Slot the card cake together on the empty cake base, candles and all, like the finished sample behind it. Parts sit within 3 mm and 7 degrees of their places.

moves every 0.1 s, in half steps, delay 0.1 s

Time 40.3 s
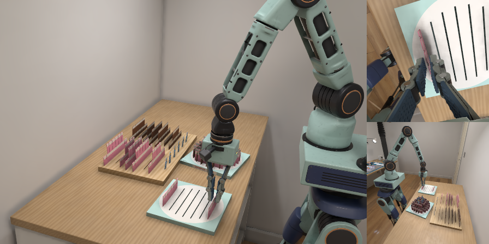C522 R536654480500600501407500535010e574505484

R482432527
R464440551
R448460569501498498500
R440478580e478506526
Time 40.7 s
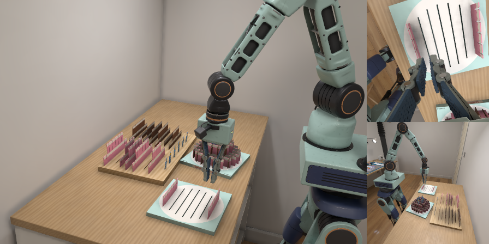C522 R530640487500600500406500535010e582499490

R439492582500498500500e466514523
R437498583500498500500
R439500582500498500500
R437500583
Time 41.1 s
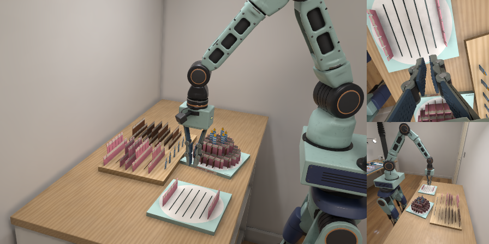C522 R515639507501600500406501533010e573503498

R437500583502498501500
R439500582
R437500583502498501500
R437502583
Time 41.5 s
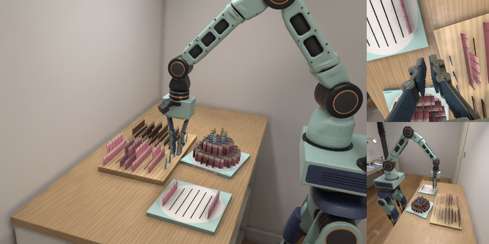C522 R503639523501600500405501532010e566508504

R441504579499498502500
R448506571
R458508557502498501500e470534522
R471510536
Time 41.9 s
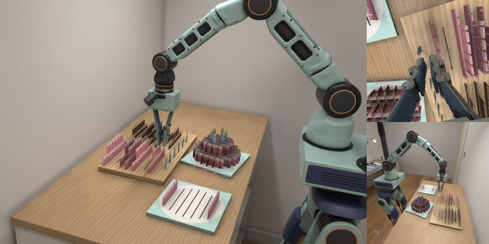C522 R491640539501600499405501531010e557516513

R483508517
hold
hold
hold
